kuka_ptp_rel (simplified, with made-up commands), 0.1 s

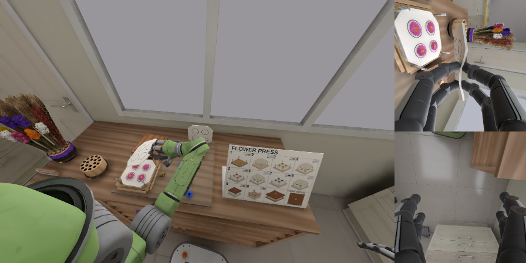R joints 66 -26 95 46 115 153 36, 237 -553 153, 0 0 -100, 98 22 0, 126, tips 18 -74 147, 18 74 147, -18 74 147, -18 -74 147. L joints -14 -27 79 55 -18 -141 -47, 448 336 221, 0 93 -37, 0 37 93, 0, tips 18 7 146, 18 -7 146, -18 -8 146, -18 7 146. Torso joints 762. Base. Camera 111 19 752, 69 18 -70, 25 -97 0

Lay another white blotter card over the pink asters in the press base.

L: PTP_REL {A1 0.01, A2 0.08, A3 -0.04, A4 -0.07, A5 -0.01, A6 0.02, A7 -0.01}
SET_base({forward 0.7, left -0.1, turn_left 1.71})
